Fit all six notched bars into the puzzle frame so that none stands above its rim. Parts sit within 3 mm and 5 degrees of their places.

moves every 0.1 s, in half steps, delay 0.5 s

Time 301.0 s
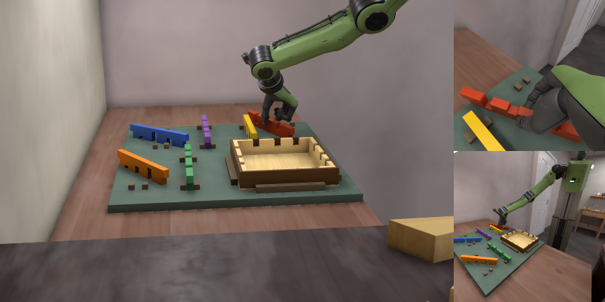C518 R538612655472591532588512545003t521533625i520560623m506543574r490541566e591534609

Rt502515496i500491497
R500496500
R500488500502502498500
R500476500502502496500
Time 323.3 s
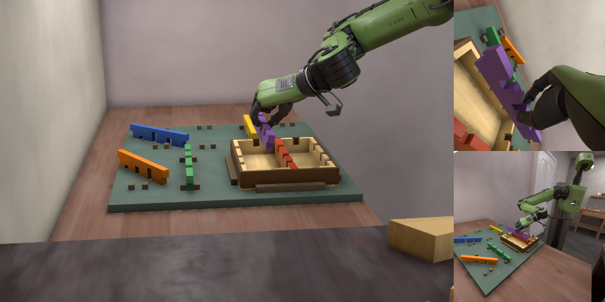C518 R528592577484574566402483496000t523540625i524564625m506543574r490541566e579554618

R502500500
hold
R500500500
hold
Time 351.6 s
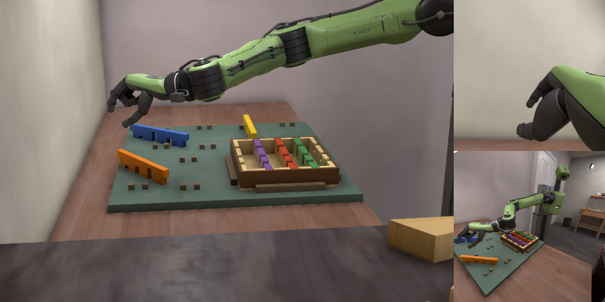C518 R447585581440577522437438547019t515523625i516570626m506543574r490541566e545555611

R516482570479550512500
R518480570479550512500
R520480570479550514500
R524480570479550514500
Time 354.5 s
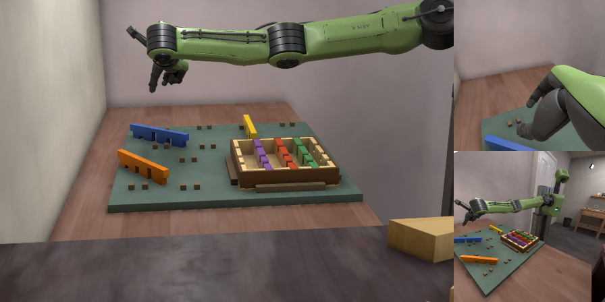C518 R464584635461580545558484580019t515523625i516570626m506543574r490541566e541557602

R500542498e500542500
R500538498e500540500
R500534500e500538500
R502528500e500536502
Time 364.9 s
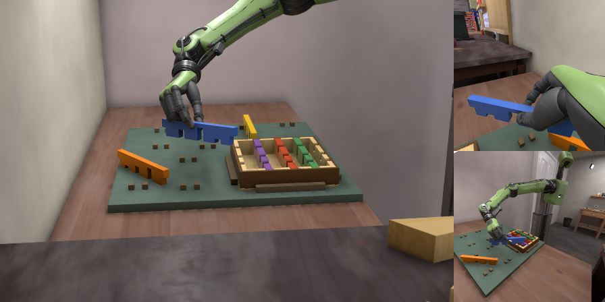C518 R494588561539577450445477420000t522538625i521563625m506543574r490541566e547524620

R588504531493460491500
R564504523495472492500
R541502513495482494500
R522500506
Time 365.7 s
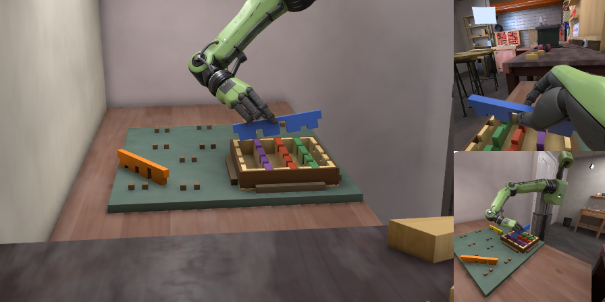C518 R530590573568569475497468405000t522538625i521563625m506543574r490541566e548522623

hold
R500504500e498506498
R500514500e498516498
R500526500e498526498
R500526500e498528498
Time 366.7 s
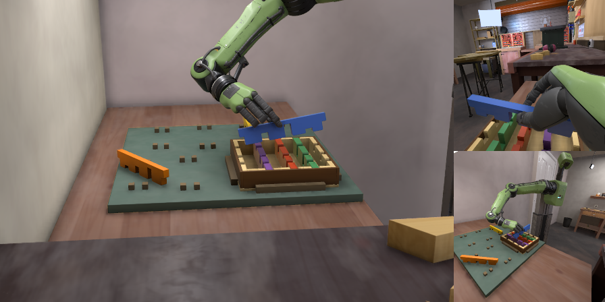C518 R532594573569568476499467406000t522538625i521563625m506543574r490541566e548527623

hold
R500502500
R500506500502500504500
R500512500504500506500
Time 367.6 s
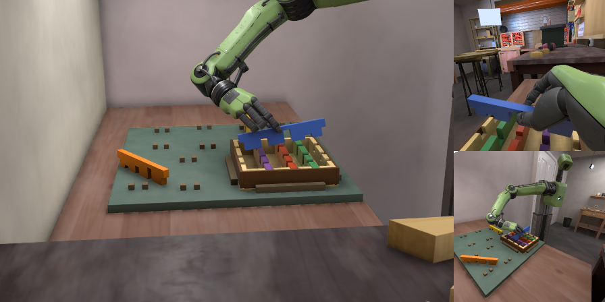C518 R532596573568570476500468405000t522538625i521563625m506543574r490541566e548527623

R500514498505500506500
R500514498507500507500
R502520498508500505500t497504499i499491497
R502526500508502505500t497504499
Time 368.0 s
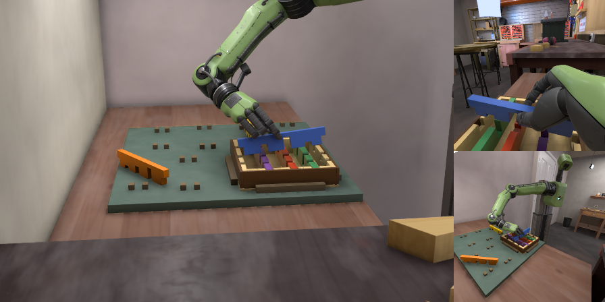C518 R532600573564574479501472404000t522538625i521563625m506543574r490541566e548525622

R504532500510502503500t497505498
R512534501510502501500t499509497i500492498
R508518499508500501500t502512496
R508514501508500503500t502515496
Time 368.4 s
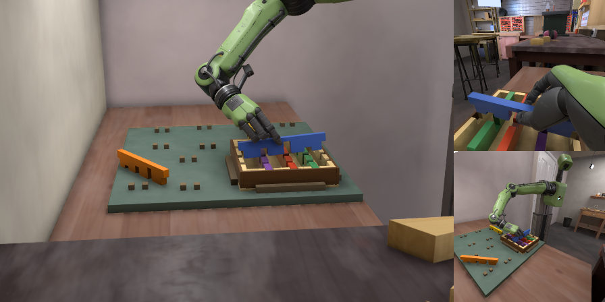C518 R532602573560578483503476403000t524539624i521563625m506543574r490540564e547524621

R508520501508500503500
R506524500508500501500
R508524501t497505498m500500501
Rt496506498
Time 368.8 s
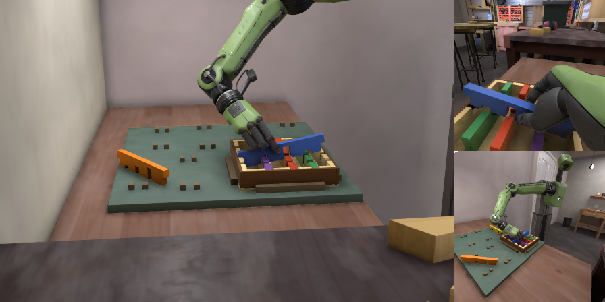C518 R531607573556581486504481402001t522537625i521562625m506543573r490541564e546523621

R508522505
R488508497500500498500t498511497i500493498r500500503
Rt499514496
Rt500517495i499493498m500500502
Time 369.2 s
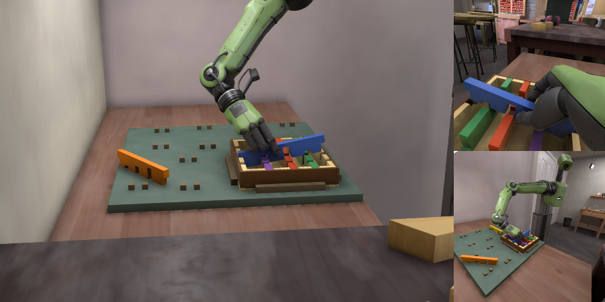C518 R531608572552585490506484401000t524537625i521562625m507543571r490541562e546521619

Rt497509498
R508504501502502494500t496514496i499493498
Rt498516495r500500501
R508504503t498508498i500497499m500500501
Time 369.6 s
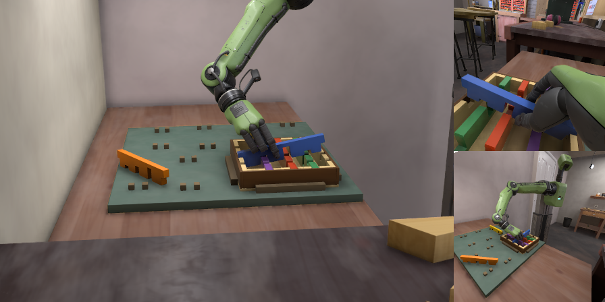C518 R530609572548587489507484402003t523534626i521559624m507543570r490541563e546521619

Rt501500500i500501500r500500501
Rt500498500i500502500
Rt500497500i501503500m500500501r500500501
Rt500497499i501504500r500500501
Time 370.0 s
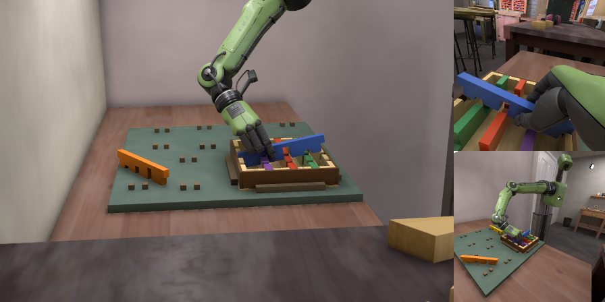C518 R529609571549587490507484402003t524533626i520558624m507543570r490541563e545521619

Rt497491499i499507501m500500502r500500502
Rt494494499i497506501m500500503r500500503
Rt493497499i497503500
Rt495501499i497501500m499500504r501500504
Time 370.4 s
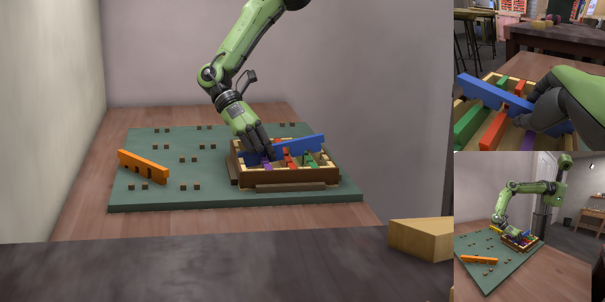C518 R529609571549586490507484401006t524531626i521561625m507543569r490541562e545521619

Rt496501499i497500500m499500505r501500504
R506504502502500496500t495501499m499500505r500500505
R508502503507500493500t494501500m500501506r500500505
R508498503511502489500t494500500i499500500m500501507r500500505
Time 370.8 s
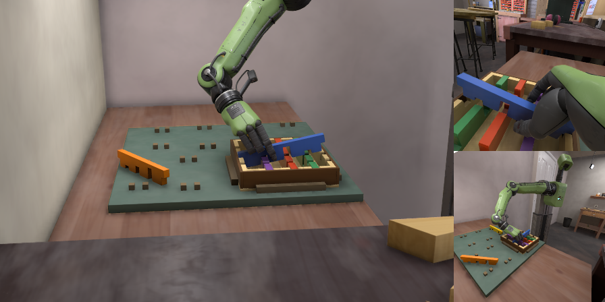C518 R529609571550586490507484401016t519524625i518567625m507543570r490541563e545521619

R510494503515502485500t494500500m500501507r500500505
R512492503519500484500
R514490503522500482500
R514490503517500485500t500499500r500500501
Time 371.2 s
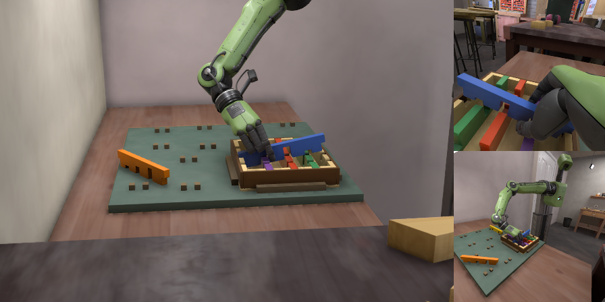C518 R529609571550586490507485401014t518526624i516568625m506543571r490540565e545521619

R512492503513500489500t502499500m500501500
R508494503509500493500t503499500m500500497
hold
R504498500r500499499
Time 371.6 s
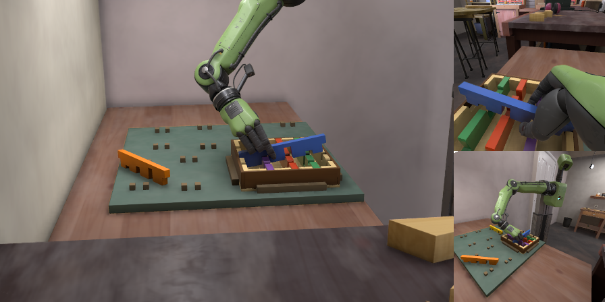C518 R530607572559581501504498400014t512527624i515568625m506544578r490540568e543518614

Rm500500498
Rr500499499
Rr500500499
hold
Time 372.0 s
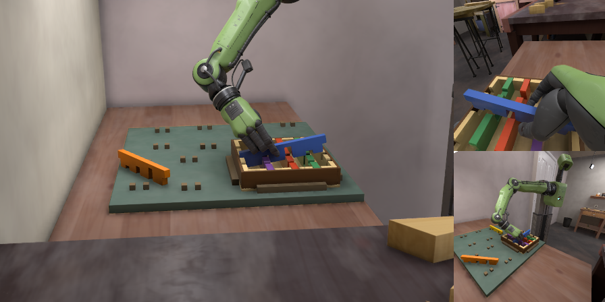C518 R532605573563578506505504400015t515526624i515568625m506544576r490540569e542516612

R502500502r500501499
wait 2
Rt502500501i501500500
Rt505505501i502497500
Rt505506501i503492498
Rt504508500
Rt502509500i502492498
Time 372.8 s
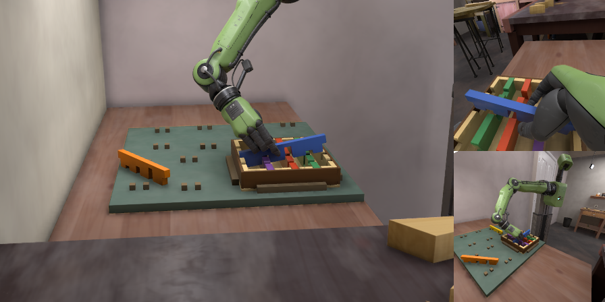C518 R532605573563577506505504400015t515526624i515568625m506544574r490540566e542516612

Rt502509499i502492498
Rt501506499
Rt501510497i501492497
Rt501513496i501492497
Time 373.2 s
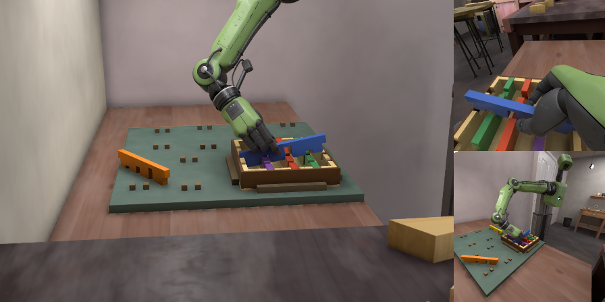C518 R532605573563577506505504400008t520530625i518563625m506544574r490540566e542516612

Rt502515496
Ri501492497
Rt502515495
Rt502513496i500491497
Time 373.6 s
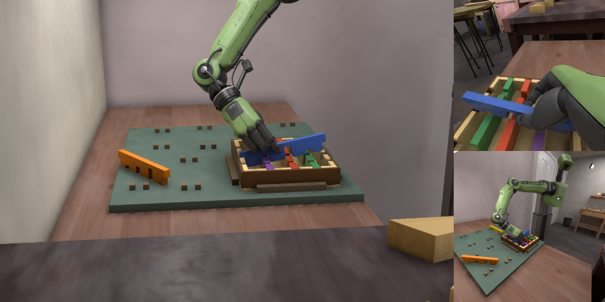C518 R532605573563577506505504400002t521536625i520561624m506544574r490540566e543516612

R502498500
R502490500e500490502
R500476500t497502499e500478502
R502470500t495502498e500472500
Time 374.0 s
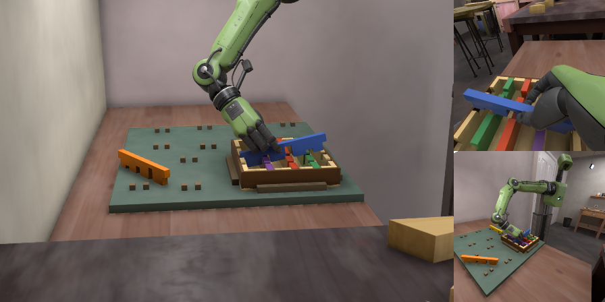C518 R532606573563577506505504400000t523539625i522563624m506544574r490540566e542516612

R502478500t496501498e500478500
Rt500505498
Rt502511497
Rt503515496
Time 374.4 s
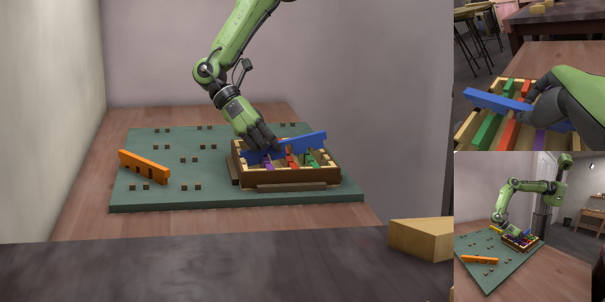C518 R532604573563577506505504400000t523539625i522564625m506544574r490540566e543516612

hold
hold
R500496500
R500484500e500486500
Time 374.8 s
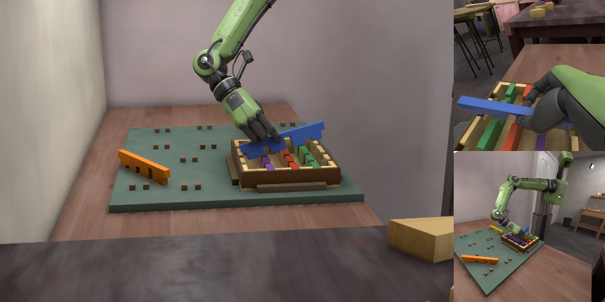C518 R532600573563578506505504400003t519534625i522560623m506544574r490540566e543511612

R500468498e500468500
R502454498e500458500
R504446500e500456500
R504446502e500456500
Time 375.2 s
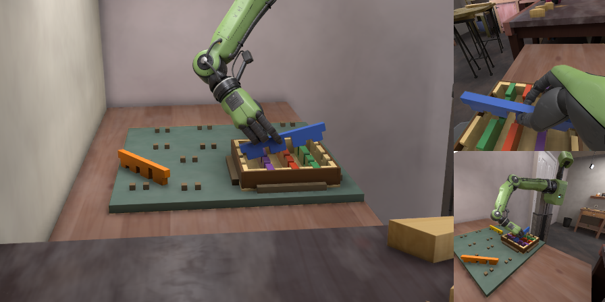C518 R532600573563577506505504400000t521538625i522562624m506544574r490540566e543511612

R502454500e500456500
R502468500e500462502
hold
hold
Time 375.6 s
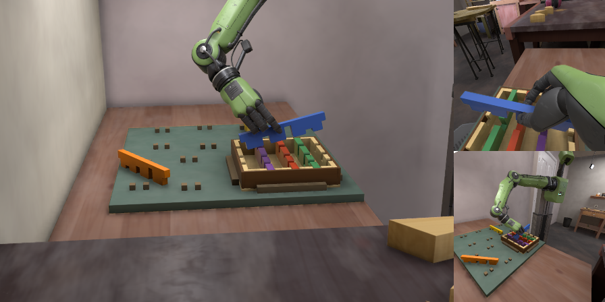C518 R532593573563577506505504400000t521538625i522562624m506544574r490540566e542505612

R500500500
hold
hold
R496504494502500506500
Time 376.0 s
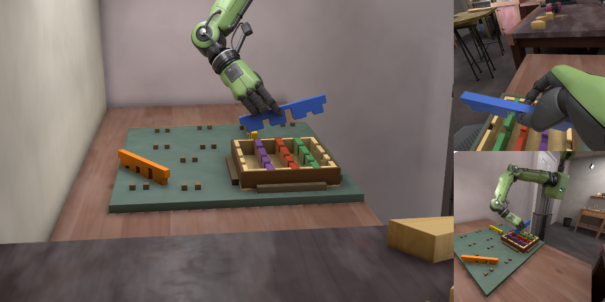C518 R532584573563578506505504400000t521538625i522562624m506544574r490540566e542496612

R493514489503502510500
R493530487505504516500
R495544488506506523500
R502552494508506523500
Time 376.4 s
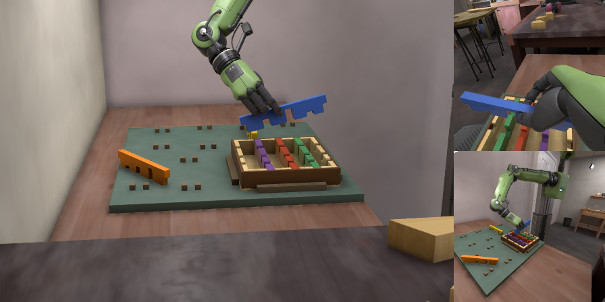C518 R532585573563577506505504400000t521538625i522562624m506544574r490540566e543495612

R510552503508508521500
R513542509505508514500
R513526511503506508500
R507512507
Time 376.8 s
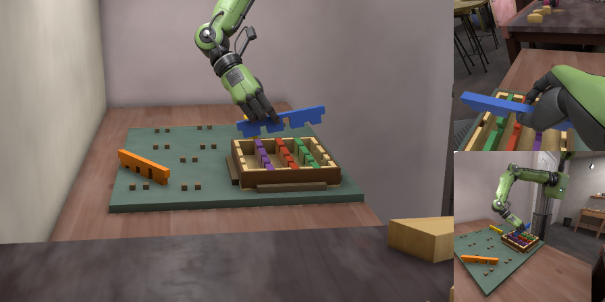C518 R530591570554584507501508400000t521538625i522562624m506544574r490540566e542495611

hold
hold
hold
R498496500496498498500
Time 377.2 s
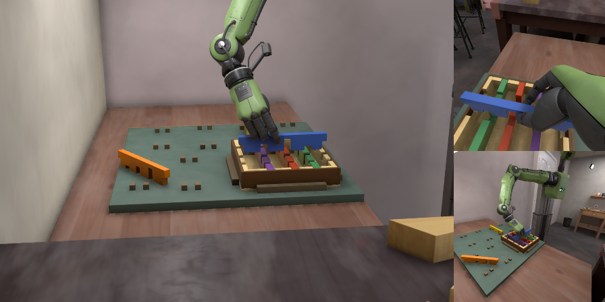C518 R532600572545589509495512401000t521538625i522562624m506544574r490540566e543496613

R498494502492496497500
R498492504490496499500
R500492504492498499500
hold
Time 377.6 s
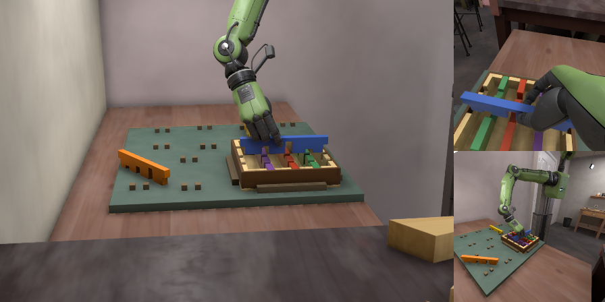C518 R533601572544589509495513401000t521538625i522562624m506544574r490540566e543496613

R502498500498500500500
hold
R500498500
R500500500
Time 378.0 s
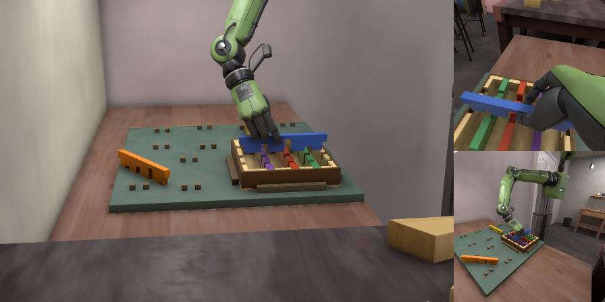C518 R532600573545589505497507400000t521538625i522562624m506544574r490540566e544498615

R500508500e500508500
R500524500e500524500
R500538500e500538500
R500538498e500538498
R500528498e500528498
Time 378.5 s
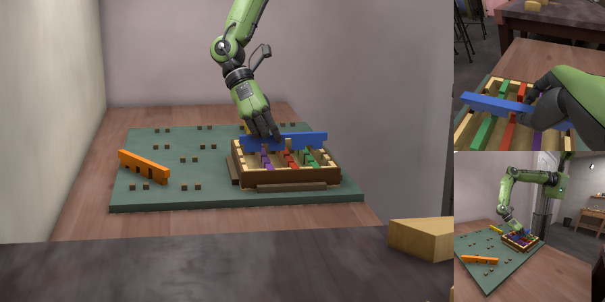C518 R532599573545589504497506400000t521538625i522562624m506544574r490540566e544498616

hold
R500500500
Rt505511496
Rt507511496
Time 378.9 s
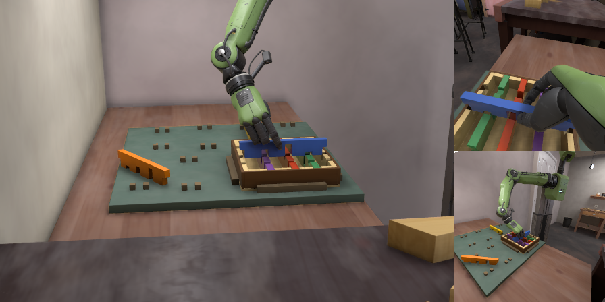C518 R532605573545589504497506400000t521538625i522562624m506544574r490540566e544505616

Rt507511496
R500502500
R502510500e500510500
R502520500t502511496e500520500
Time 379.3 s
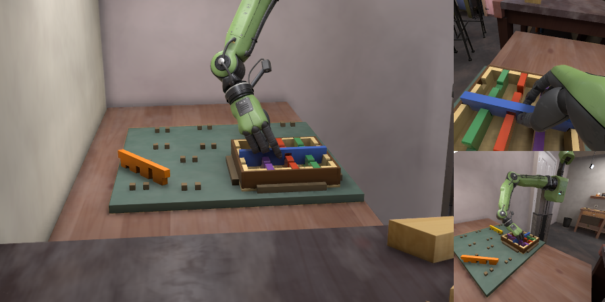C518 R532608573545589504497506400000t521538625i522562624m506544574r490540566e544506616

R500526500e500526500
R500518500e500518500
hold
Rt500512496
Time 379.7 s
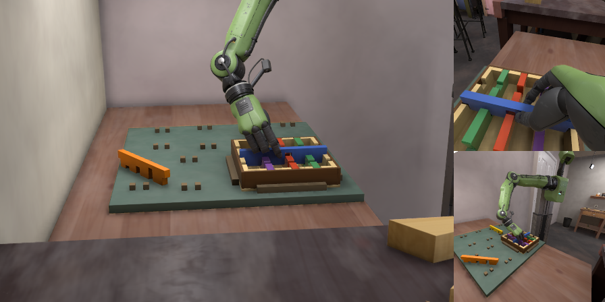C518 R532608573545589504497506400001t525538625i523563624m506544574r490540566e544507616

hold
Rt499512496
Ri500492497
R500502500t500505498i500496499
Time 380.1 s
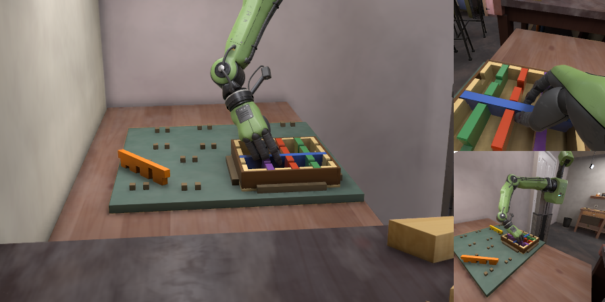C518 R532612573545589504498505400001t525537625i522562624m506544574r490540565e544511616

Rt501500500i499500500r500500501
Rt500499500i499502500r500500501
Rt500498500i500503500r500500501
R498494500500500496500t500497500i501504501r500501500
R496484500499500492500t497489500i499507501r500500501
R484468497499500488500t494489500i497506501
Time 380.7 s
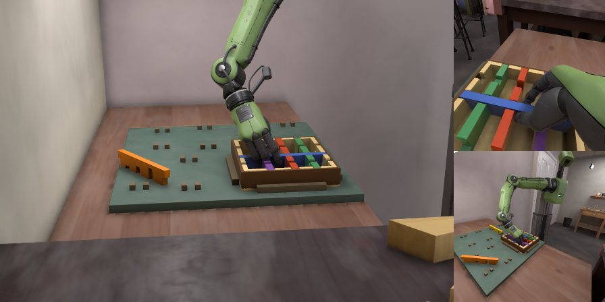C518 R532612573545589504498505400002t525536625i523563624m506544574r490540565e544511616

R468450493499504486500t493492499i495503500
R443442489501512490500t494497499i496499500
R417442487502520500500t496499500i497499500
R399452488505528510500i497500500
R390462491507536519500
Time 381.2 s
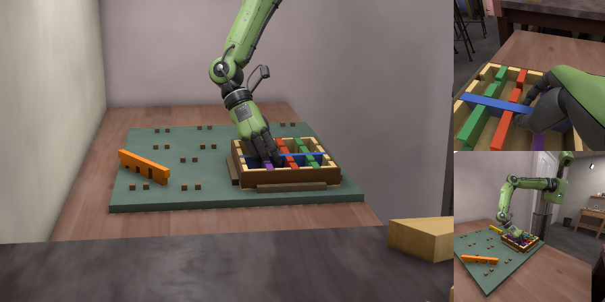C518 R532611572547588503498505400010t525531625i523568625m506544574r490540566e544511616

R386468497508540523500t499500500
R381472502510544527500
R381472504510546529500
R383468507508548531500
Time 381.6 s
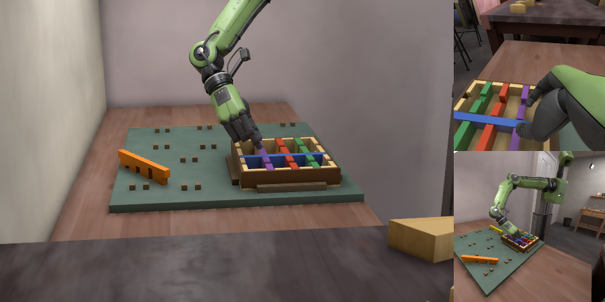C518 R516597570551586498487506401019t516523624i517570625m506544574r490540566e543508612

R389466509508546531500
R401466510506542529500
R423472508504534524500
R447480506503524518500
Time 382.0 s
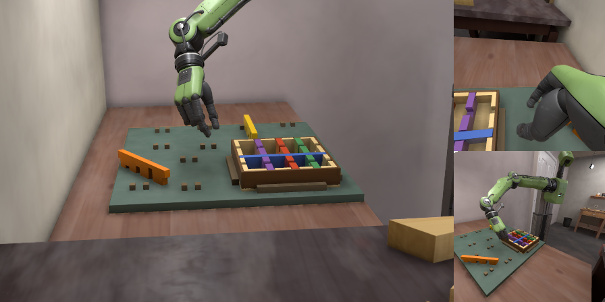C518 R494591569536593492460507409019t515523625i515570625m506544574r490540566e542507610

R470488504503512510500
R490496501502504504500
R498500500
hold
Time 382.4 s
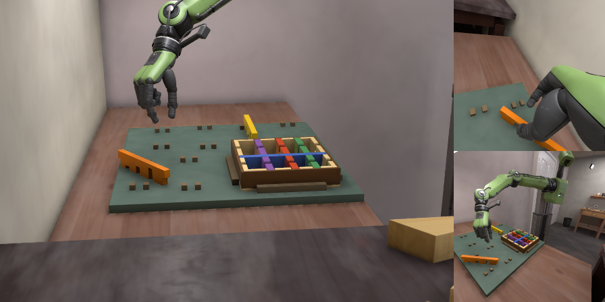C518 R467583571510599488429499430019t515523625i515570625m506544574r490540566e541504607

hold
R502506500
R502518500e500518500
R500532500e500532500
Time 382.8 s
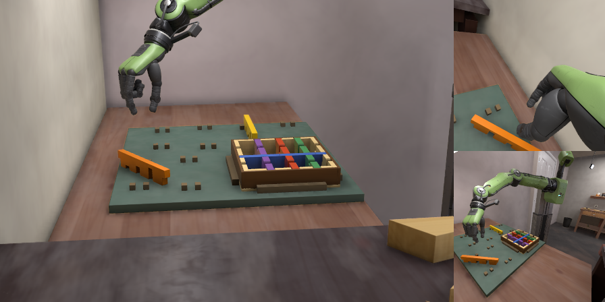C518 R461581572503599489423495436019t515523625i515570625m506544574r490540566e541503606

R498544500e500542500
R498554500e500546502
R500554500e500546502
R500550500e500544502
R498544500e500544500
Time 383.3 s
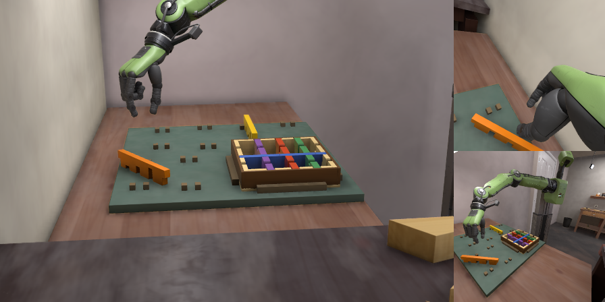C518 R461584572503599489423495436019t515523625i515570625m506544574r490540566e541507606

R498542500e500542500
R498536498e500542498
R498524498e498532496
R498508500
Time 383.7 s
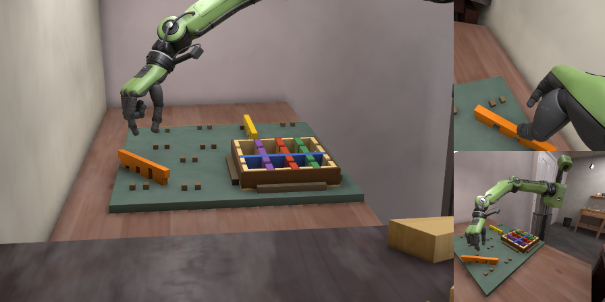C518 R461594572502599489423495436019t515523625i515570625m506544574r490540566e541515606

hold
hold
hold
hold
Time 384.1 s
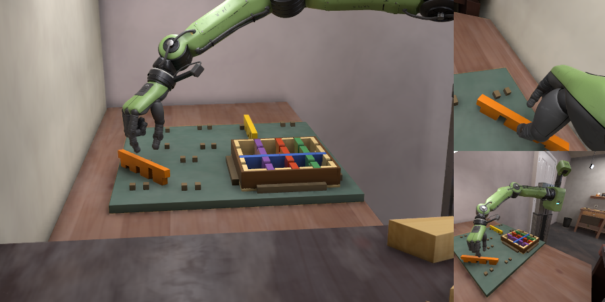C518 R461603572502599489423495436019t515523625i515570625m506544574r490540566e541525606

R502508500502500502500
R502514500502502504500
R502524500504502506500
R504530500505502508500
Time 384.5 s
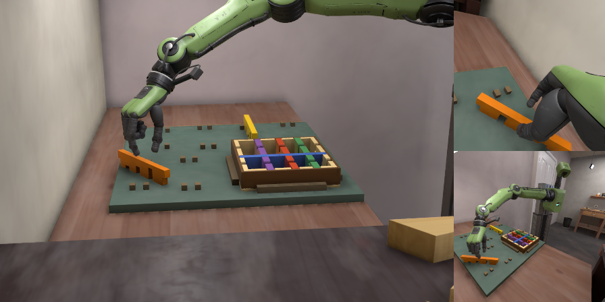C518 R461604572503599489423495436019t515523625i515570625m506544574r490540566e541527606

R504526500505504508500
R502516498503502508500
R502508498
hold
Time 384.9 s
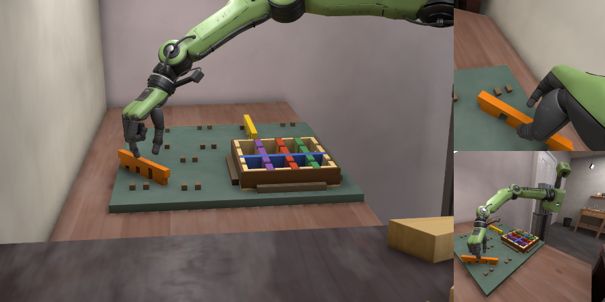C518 R461606572501599490423494436019t515523625i515570625m506544574r490540566e541527606

R500500500
hold
Rt506508500i502495500
Rt505507501i503493499
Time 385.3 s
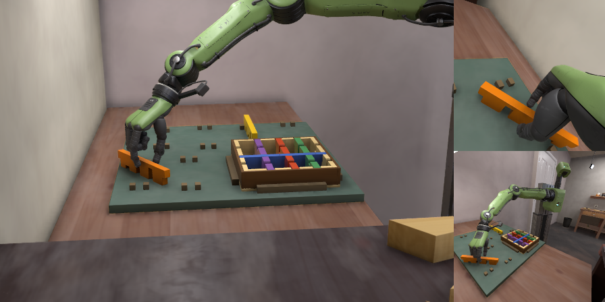C518 R461611572495600493422492438019t515523625i515570625m506544574r490540566e541528608

Rt504507501i503492499
Rt501509500i502492498
Rt502511499i502492498
Rt501508499i501492498
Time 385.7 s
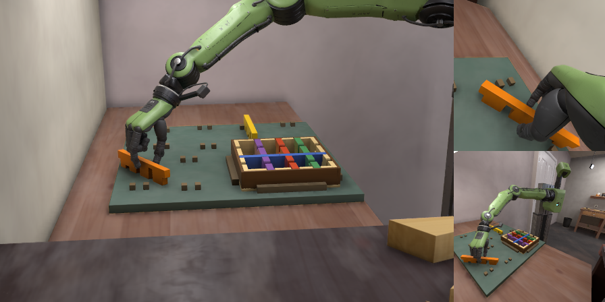C518 R461612572494600493423491437019t515523625i515570625m506544574r490540566e541528608

Rt501512497i501492498
Rt501514496i501492497
Rt502515496
Rt502515496
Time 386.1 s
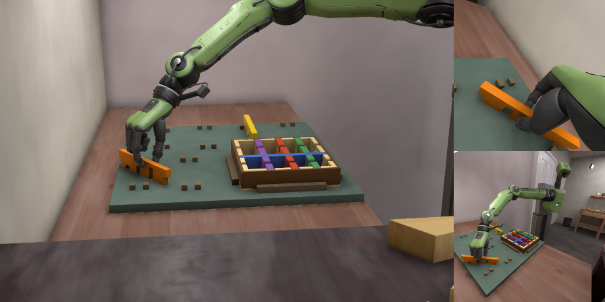C518 R461612572494600493423491437004t520534625i519561624m506544574r490540566e541528608

hold
Rt502512496
hold
R500498500
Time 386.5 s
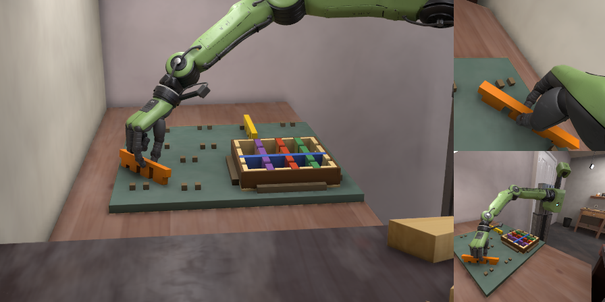C518 R461612572494600493423491437001t522536626i521561624m506544574r490540566e541528608

R500488500498500496500
R500476500495498492500
R498460502491494489500
R498446502491494487500
